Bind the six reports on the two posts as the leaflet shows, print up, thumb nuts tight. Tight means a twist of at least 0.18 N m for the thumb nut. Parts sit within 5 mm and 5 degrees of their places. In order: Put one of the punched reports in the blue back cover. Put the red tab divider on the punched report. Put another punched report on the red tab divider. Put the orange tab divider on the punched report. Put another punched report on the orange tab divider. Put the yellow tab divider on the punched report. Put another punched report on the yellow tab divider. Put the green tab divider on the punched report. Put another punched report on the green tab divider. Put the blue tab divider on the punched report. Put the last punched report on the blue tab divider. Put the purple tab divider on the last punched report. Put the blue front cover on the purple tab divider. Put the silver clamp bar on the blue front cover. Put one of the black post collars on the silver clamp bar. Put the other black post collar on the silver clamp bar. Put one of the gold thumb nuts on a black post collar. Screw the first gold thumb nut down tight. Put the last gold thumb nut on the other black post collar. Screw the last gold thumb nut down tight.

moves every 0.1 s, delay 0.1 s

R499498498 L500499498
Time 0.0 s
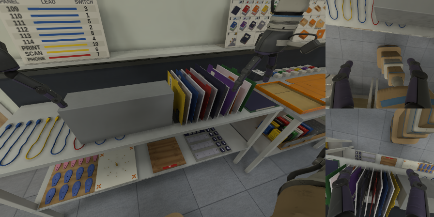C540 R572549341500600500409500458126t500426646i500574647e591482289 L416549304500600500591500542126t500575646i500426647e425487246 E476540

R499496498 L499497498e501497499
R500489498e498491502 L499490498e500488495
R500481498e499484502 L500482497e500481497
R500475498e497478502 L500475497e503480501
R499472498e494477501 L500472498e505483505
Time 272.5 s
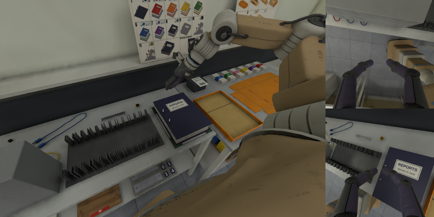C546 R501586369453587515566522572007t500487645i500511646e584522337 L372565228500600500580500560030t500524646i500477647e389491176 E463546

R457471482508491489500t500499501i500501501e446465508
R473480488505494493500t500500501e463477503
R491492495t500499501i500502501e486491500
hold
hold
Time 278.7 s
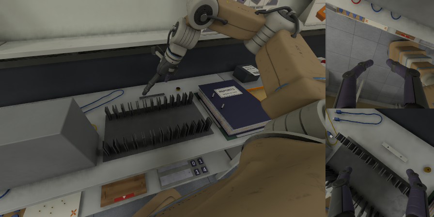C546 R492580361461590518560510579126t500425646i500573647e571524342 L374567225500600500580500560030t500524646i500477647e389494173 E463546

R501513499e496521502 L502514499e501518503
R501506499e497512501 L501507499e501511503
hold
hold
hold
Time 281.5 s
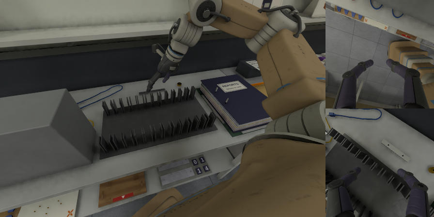C546 R493578361461590518560510579087t500447646i500550646e571524341 L375565224500600500580500560030t500524646i500477647e390493172 E463546

Rt500510496i500495499e499495499
R501499500t500508494i500495494
Rt500507495
Rt500503503i500488494
Rt500498503i500500499
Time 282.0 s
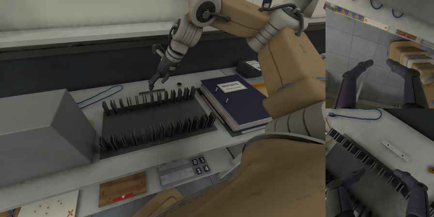C546 R493579361461590518561510579064t500459641i500540642e571523341 L375565224500600500580500560030t500524646i500477647e390493172 E463546

Rt500504495i500493490
Rt500509487i500493491
Rt500510487i500497493e499496499
R500499499t500507493i500498497
Rt500504499i500497498
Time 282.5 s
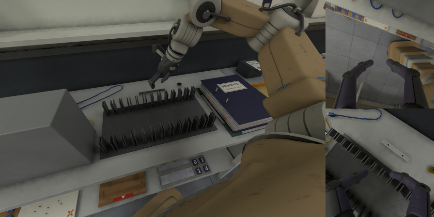C546 R493579361461590518561510579045t500468632i500530632e572522340 L375565224500600500580500560030t500524646i500477647e390493172 E463546

Rt500501506i500489496
Rt500494506i500499500
Rt500498498i500501501
Rt500503493i500496499
Rt500501495i500498501
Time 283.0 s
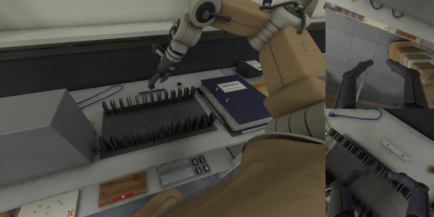C546 R493579361461590518561510579041t500468635i500526630e572522340 L375565224500600500580500560030t500524646i500477647e390493172 E463546

R501499500t500509499i500496501e500496499
Rt500512500i500496501e500496499
R501499499
Rt500502500i500495500
Rt500499500
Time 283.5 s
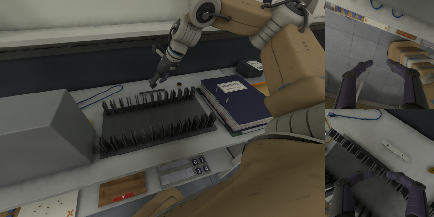C546 R493579361461590518561510579021t500482630i500519630e572521340 L375565224500600500580500560030t500524646i500477647e390493172 E463546

Rt500501500
Rt500500499i500497499
Rt500506497i500489495
R498502503501501500500t500504500i500496500
R492511512502504500500t500504501e490499502
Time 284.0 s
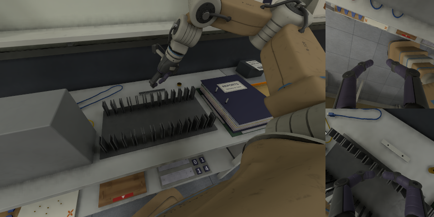C546 R492579362461590519561510579009t500485628i500510628e571521340 L375565224500600500580500560030t500524646i500477647e390493172 E463546

R487521524503508500500t500502502e483501504
R486526535506510500500t500501499i500497499e479508506
R489528539508511500500t500501500i500500501e478515507
R494522533507509500500
R497514524506506500500
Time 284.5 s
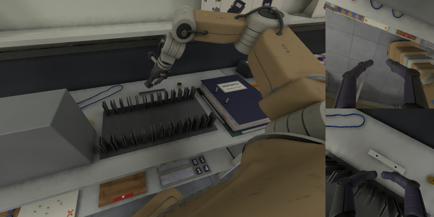C546 R486592379466588532573503568008t500487630i500511630e562525343 L375565224500600500580500560030t500524646i500477647e390493172 E463546

R499508515505504500500i500501500
R500504508
R501501503
hold
hold
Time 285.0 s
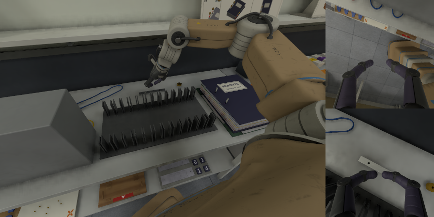C546 R486595384467587537575500566008t500487630i500512630e560527343 L375565224500600500580500560030t500524646i500477647e390493172 E463546

hold
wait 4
R498507502t500501499i500498499
R496516505501501500500t500504498i500494497
R496518505t500505500i500495500
R497516504
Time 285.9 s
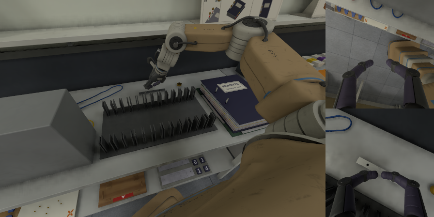C546 R484601386468587538576499565001t500490629i500508629e558529344 L375565224500600500580500560030t500524646i500477647e390493172 E463546

R498513502500500501500t500503501i500497502
R499509501t500503501i500497501
R501508500t500502499i500496498
R501506499t500508495i500488492
Rt500512491i500481486
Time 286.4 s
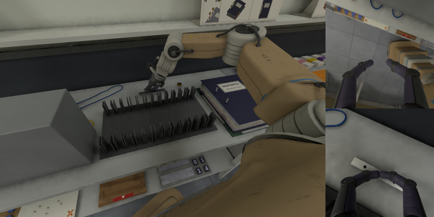C546 R483607387467587538576500565000t500493630i500506631e557532344 L375565224500600500580500560030t500524646i500477647e390493172 E463546

Rt500513490i500480485
hold
Rt500512491
hold
R501499500
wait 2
R500499499
hold
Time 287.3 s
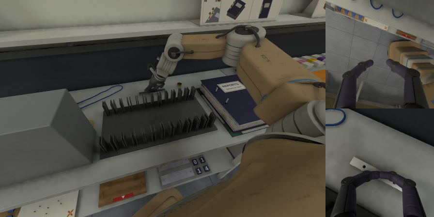C546 R483607387467586538576500565000t500494629i500505630e557533344 L375565224500600500580500560030t500524646i500477647e390493172 E463546

R501499499500501500500
R501500499500506500500
R501499499500510500500
R501499499500513500500
R500499499500514500500t500511493i500482488
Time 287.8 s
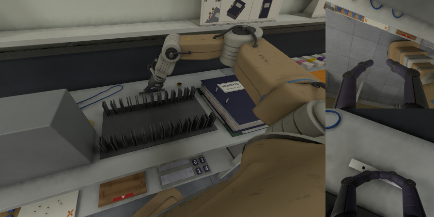C546 R484608387472586542584500555000t500494629i500505630e554533344 L375565224500600500580500560030t500524646i500477647e390493172 E463546

R501499499500514500500t500512491i500480486
R501499499500513500500t500511493i500482488
R501499499500513500500t500510494i500484490
R500500499500513500500t500506496i500489494
R501500500500514499500i500489493
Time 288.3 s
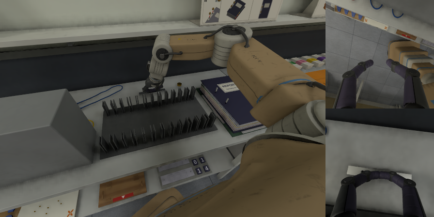C546 R484608387482587547594501534000t500494629i500505630e548533344 L375565224500600500580500560030t500524646i500477647e390493172 E463546

R501499499500513499500t500508495i500487492
R501499499500513500500t500510494i500485490
R501500499500513500500t500511492i500483488
R501499499501513500500t500512492i500482487
R501499499501514500500t500513491i500480486
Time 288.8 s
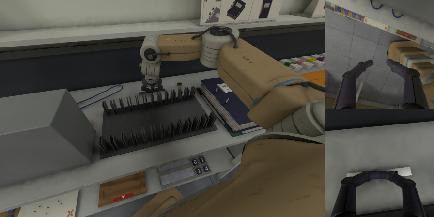C546 R484608387496587550600500508000t500494629i500505630e537533342 L375565224500600500580500560030t500524646i500477647e390493172 E463546

R501500500500514500500
R501499500500513500500t500512491
R501499499500513500500
R501500499500512500500
R501500499500507500500
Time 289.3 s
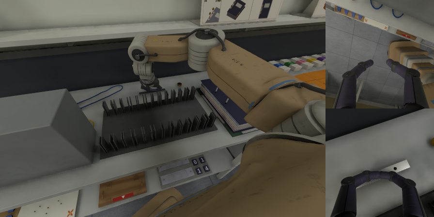C546 R484608387508587549598501483000t500494629i500505630e527534339 L375565224500600500580500560030t500524646i500477647e390493172 E463546

hold
hold
R501495499500500500500
R501491499500499500500i500481486
R502489499500493500500t500508494i500486490e507488502 Le500499503
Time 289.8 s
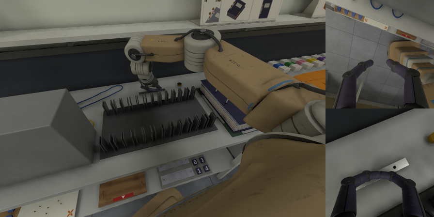C546 R484606387509587549598500481000t500494629i500505630e526533338 L375565224500600500580500560030t500524646i500477647e390493172 E463546

R503492499500486500500t500500498i500497497e515485505
R503493499500483500500t500495501i500505501e520485505
R503493498499482500500t500494501i500508501e521488505
R503493498499483500500e522493505
R503493499499483500500t500496500i500505500e521496505
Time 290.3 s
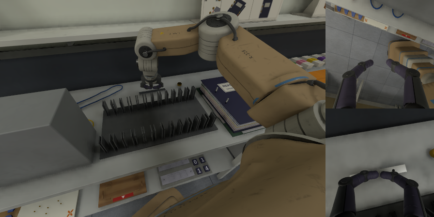C546 R485602386495587549599500510006t500488630i500511630e537526341 L375565224500600500580500560030t500524646i500477647e390493172 E463546

R503495498499483500500i500503500e521497504
R502495498500483500500t500497500i500503500
R502495499500483500500
R503495499499483500500t500498500i500503500
R503495499499483500500
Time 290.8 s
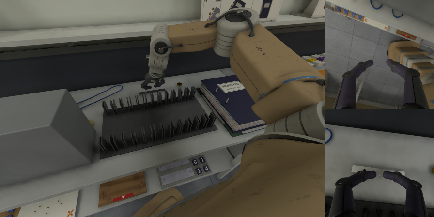C546 R485601386481587544591499542014t500484630i500515630e549524343 L375565224500600500580500560030t500524646i500477647e390493172 E463546

R503495499499483500500t500497500i500503500
R502495499499482500500
R502495499500483500500t500497500i500503500
R502496499500483500500i500502500
R502496499499483500500t500498500i500502500
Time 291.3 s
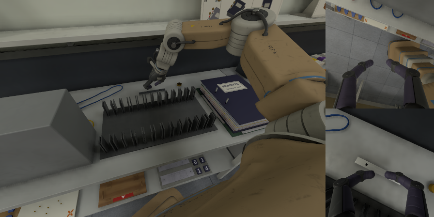C546 R485599385468588535573499569022t500481630i500519630e557524343 L375565224500600500580500560030t500524646i500477647e390493172 E463546

R502495499499483500500i500502500
R502495499499484501500
R502496499500490501500
R501497499500497500500
hold
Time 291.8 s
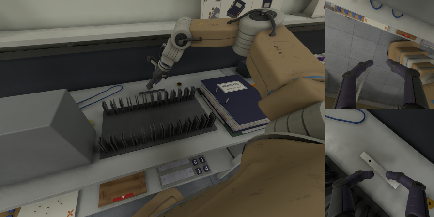C546 R486597385461588527556500583025t500479630i500521631e561524343 L375565224500600500580500560030t500524646i500477647e390493172 E463546

hold
hold
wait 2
R500500499500503501500t500493501i500506500
R499501499501505501500t500494500i500505500
R499502499501506501500t500488502i500512502
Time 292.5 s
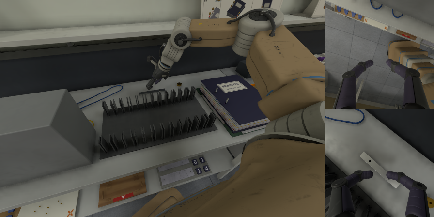C546 R486598385462588528559500581031t500476630i500523631e561524343 L375565224500600500580500560030t500524646i500477647e390493172 E463546

R499501499501507501500t500496500i500504500
R499501499501507502500t500493504i500513511
R499502499501506502500t500495504i500507505
R500504499501504501500t500492509i500510509
R500506499t500492509i500505505
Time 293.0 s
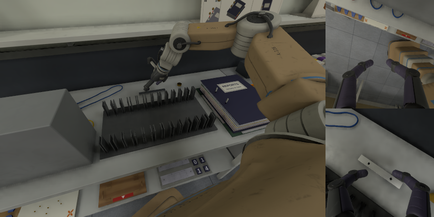C546 R485600385463587534568500574058t500463636i500538639e560526343 L375565224500600500580500560030t500524646i500477647e390493172 E463546

R500508499
R501508499t500495503
R501508499t500499500
R501506500
R501504500
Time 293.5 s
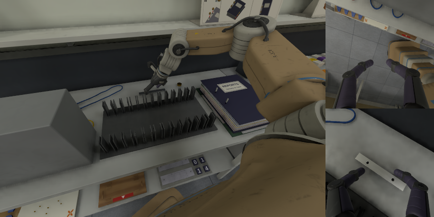C546 R484604385463587534568500573068t500457643i500542643e560528343 L375565224500600500580500560030t500524646i500477647e390493172 E463546

R501503499
R501502499
hold
hold
R500498499
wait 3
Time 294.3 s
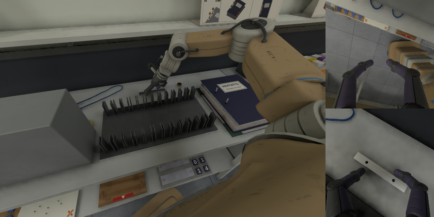C546 R484606385463586534568500573068t500458643i500542643e560529344 L375565224500600500580500560030t500524646i500477647e390493172 E463546

R501498499
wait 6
R500499499500503500500
R499500500500506500500
R499500499499509500500
R501500499500512500500
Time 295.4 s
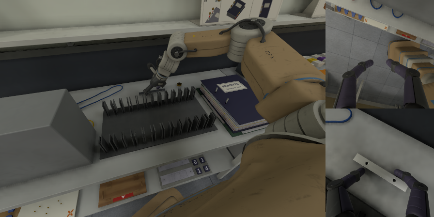C546 R484606385466587536574500568068t500458642i500542643e558529344 L375565224500600500580500560030t500524646i500477647e390493172 E463546

R500499499500514500500
R500499499500514500500
R500499499500515500500
R500498498500515500500
R500499498500514499500
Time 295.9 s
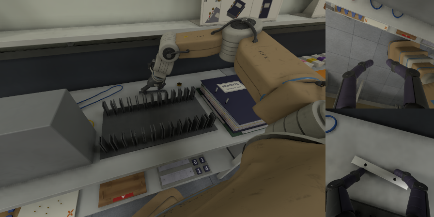C546 R484606385476587543588501548068t500457642i500542643e553529344 L375565224500600500580500560030t500524646i500477647e390493172 E463546

R500499499500515499500
R500499499500515500500
R500499499500515500500
R500499499500515500500
R500499499500515500500e477499495
